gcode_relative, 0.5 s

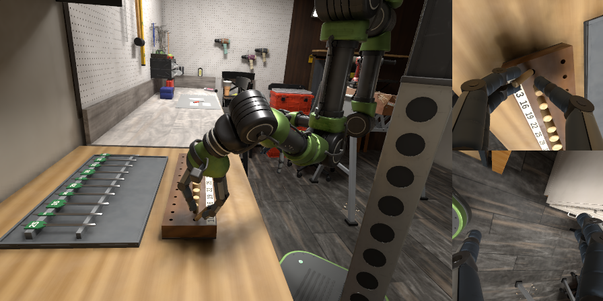R 416 -230 691, 37 -5 -93, 84 -41 36, 126, tips 0 -75 146, 12 74 147, -12 74 147. L 227 551 866, 11 3 -99, 95 30 12, 18, tips 0 18 146, 12 -17 147, -12 -17 146. Base. Camera -89 927 1177, 53 -78 -34, -81 -58 6

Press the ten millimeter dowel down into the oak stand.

T2 G91 G1 X7.6 Y1.9 Z2.9 A-0.7 B2.3 C0.0 S17.7
